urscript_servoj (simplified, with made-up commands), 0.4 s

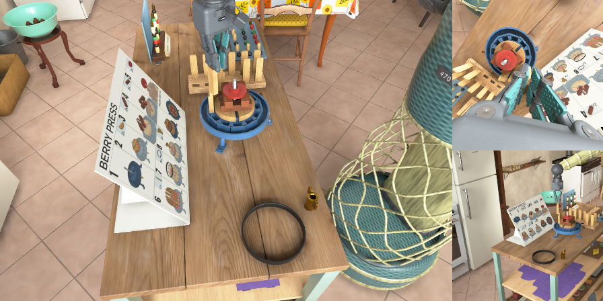R joints 136 37 43 104 -58 -71 -62, 730 -212 290, 0 -1 -100, 95 31 0, 8. Torso joints 645. Base. Camera 908 414 726, -19 -61 -77, -95 32 -1
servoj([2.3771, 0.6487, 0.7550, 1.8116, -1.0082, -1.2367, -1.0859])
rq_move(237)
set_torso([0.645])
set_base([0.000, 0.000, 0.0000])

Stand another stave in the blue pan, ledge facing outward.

servoj([2.2970, 0.6498, 0.7177, 1.8508, -1.0898, -1.1254, -1.0373])
rq_move(255)
set_base([0.000, 0.000, -0.0001])
